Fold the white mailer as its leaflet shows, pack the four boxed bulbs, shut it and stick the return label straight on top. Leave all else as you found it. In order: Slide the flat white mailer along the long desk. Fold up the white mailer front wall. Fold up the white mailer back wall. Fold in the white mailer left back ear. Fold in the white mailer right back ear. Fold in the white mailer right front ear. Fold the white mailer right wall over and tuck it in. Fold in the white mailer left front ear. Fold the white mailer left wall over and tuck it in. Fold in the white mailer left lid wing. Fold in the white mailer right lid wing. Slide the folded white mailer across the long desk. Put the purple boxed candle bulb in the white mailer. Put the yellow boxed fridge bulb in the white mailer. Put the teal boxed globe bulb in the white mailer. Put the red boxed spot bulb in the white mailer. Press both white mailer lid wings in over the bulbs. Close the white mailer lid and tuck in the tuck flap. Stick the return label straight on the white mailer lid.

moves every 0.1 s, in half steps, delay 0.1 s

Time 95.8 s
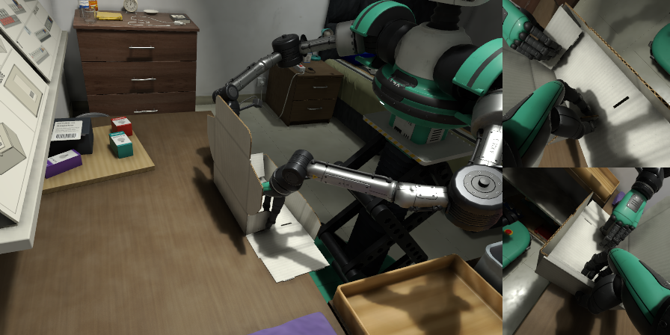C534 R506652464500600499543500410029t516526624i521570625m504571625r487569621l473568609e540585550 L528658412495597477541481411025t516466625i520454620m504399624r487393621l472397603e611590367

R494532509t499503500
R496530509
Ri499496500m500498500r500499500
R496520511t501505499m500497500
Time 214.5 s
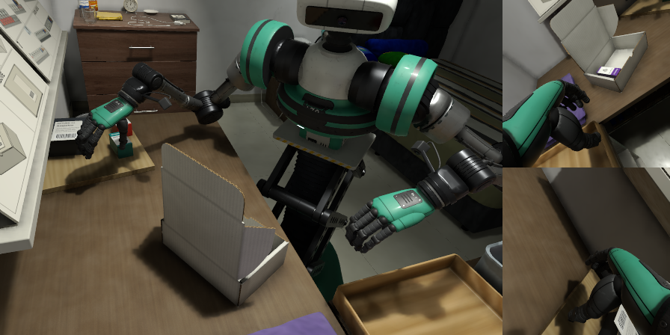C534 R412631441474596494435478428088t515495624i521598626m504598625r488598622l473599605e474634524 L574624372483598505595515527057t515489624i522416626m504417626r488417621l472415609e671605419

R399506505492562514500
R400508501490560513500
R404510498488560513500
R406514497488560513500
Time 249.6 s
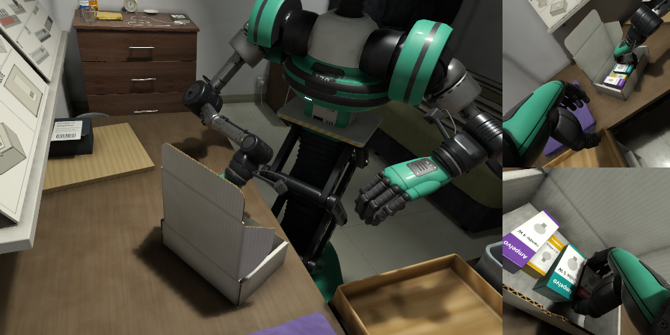C534 R491653399479597509437493423055t515512625i521582625m504582625r487583622l472578609e476612489 L574606372484599504595515527057t515489624i522416626m504417626r488417621l472415609e666597420

hold
Rt499509499i499495500m500497500r501499500
Rt500503500i500498500m500499500r500499500
Rt500499500i501500500m500501500r499501500l500501500
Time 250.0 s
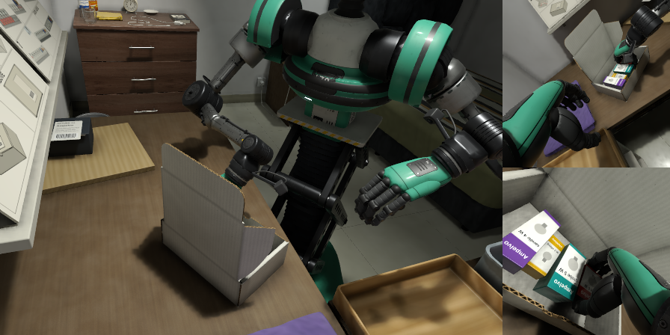C534 R492653399479597508437493423056t515511625i521582626m504583625r488583622l472578609e476612489 L574606372484599504595515527057t515489624i522416626m504417626r488417621l472415609e666597420

Ri501502500r499502500l500502500
Rt500499500i500502500m500502500r500503500l500503500
Rt500498500i500503500m500503500r500503500l500503500
Rt500494500i500505500m500506500r500505500l500507500
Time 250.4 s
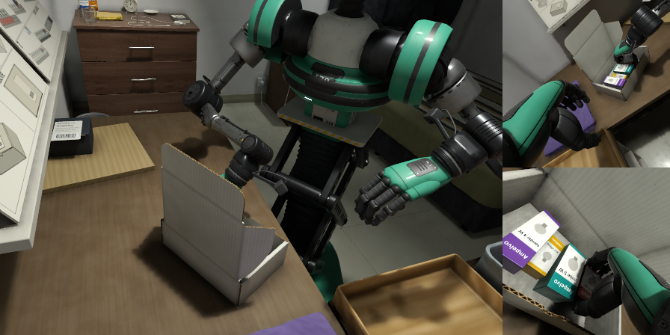C534 R492653399479597508437493423060t515509625i521584626m504585625r487586622l472581609e476612489 L574606372484599504595515527057t515489624i522416626m504417626r488417621l472415609e666597420

Ri500506500r500505500l500511499
hold
hold
hold
hold
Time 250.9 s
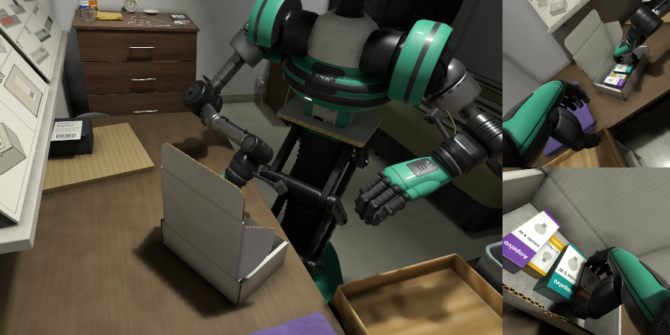C534 R492653399479597508437493423071t515504625i521590626m504590625r487590622l472592608e476612489 L574606372484599504595515527057t515489624i522416626m504417626r488417621l472415609e666597420

R500494500
R499472502e490490494
R499444502
R497422503
R496416505
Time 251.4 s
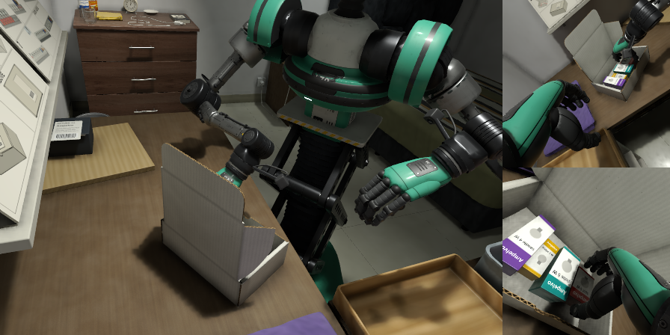C534 R492645399479597508437493423071t515504625i521590626m504590625r487590622l472592608e473609488 L574606372484599504595515527057t515489624i522416626m504417626r488417621l472415609e666597419

R497444503
hold
R500498500
hold
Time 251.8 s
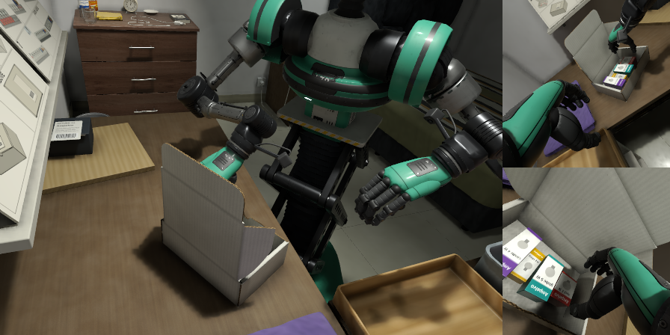C534 R491635400479597508437493423071t515504625i521590626m504590625r487590622l472592608e472608486 L574606372484599504595515527057t515489624i522416626m504417626r488417621l472415609e666597419

R502496505t500502500i500498500m500497500r500497500l500494501
R518484535t500504500i500496500m500495500r500495500l500493501
R531472568500496496500m500495500r500495500e483500536
R510472584498482484500t500504500i500496500m500496500r500496500
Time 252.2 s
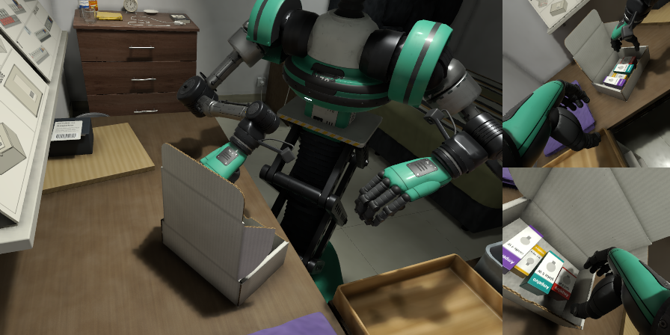C534 R495632407480598508438494422064t515507625i521587626m504585625r487586622l473585609e471608490 L574606372484599505595515527057t515489624i522416626m504417626r488417621l472415609e666597419

R476480583494468472500t500504500i500496500r500497500 L494500498504500501500
R452488571493460465500t500503500i500499500m500499500 L463508479519502506500
R440492558493456465500t500500499m500499500 L431516457535502510500e457482425
R434496547491456462500t500501500i500499500 L419524439545500512500e425506418
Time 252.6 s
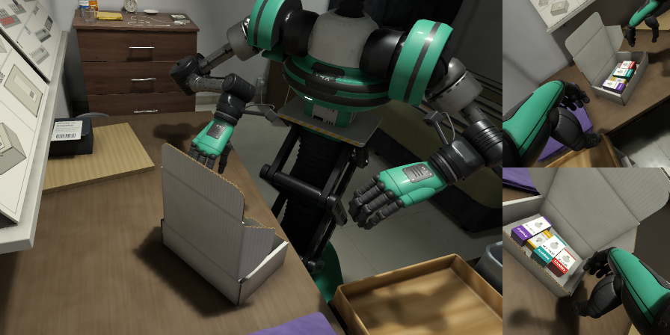C534 R487629422501600500461501408059t515510624i521584626m504583625r487583622l472585609e459597520 L566608368480596518595514528057t515489624i522416626m504417626r488417621l472415609e661594411

R431494543491456458500t500506500i500496500m500498500 L412526435549500513500
R428488529488462454500t500501500i500499500m500499500 L408524439548500515500
R421480509483470450500m500501500e499454540 L408522444546500514500
R418476478482484448500m500501500e512536496 L411524443544502513500
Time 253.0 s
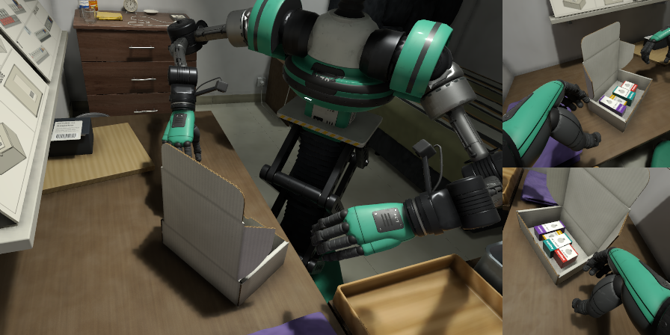C534 R474627428534594497490501400056t515512624i521583626m504582625r487583622l472585609e455578538 L547613356472581551594512533057t515489624i522416626m504417626r488417621l472415609e637600397

R423474450483496446500e516580455 L411526443544502513500
R432474432485504447500 L408526455540500512500
R438472424487508447500 L407522474535500510500
R456476422489510452500 L414514504523500507500
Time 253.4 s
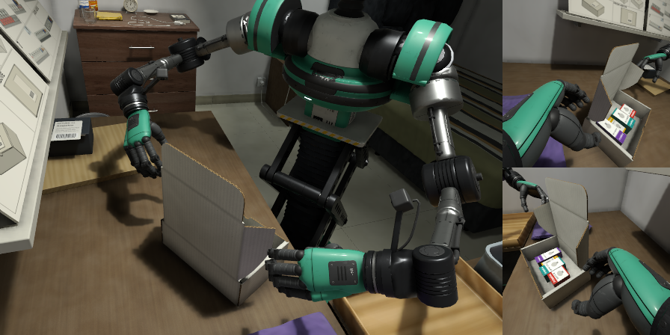C534 R459620415568572486488493401057t515511624i521583626m504583625r487583622l472585609e458595524 L527618347466559574593509535057t515489624i522416626m504417626r488417621l472415609e609596390

R477482422490508460500 L426504533510500502500
R510488431493506474500 L452500535502500501500
R541494441498504488500 L480500518
R542498461
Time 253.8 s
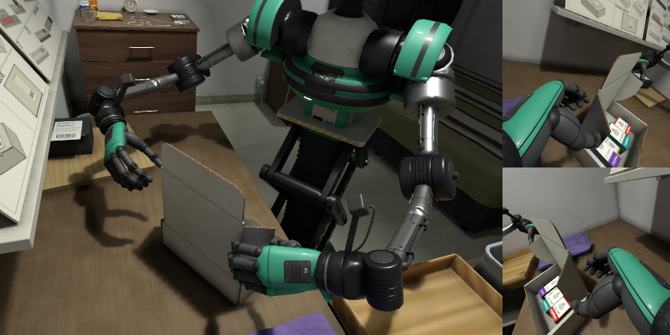C534 R461617399581555481483491402057t515511624i521583626m504583625r487583622l472585609e461601508 L516619353466555577593509535057t515489624i522416626m504417626r488417621l472415609e603598391

R520498482
hold
hold
hold
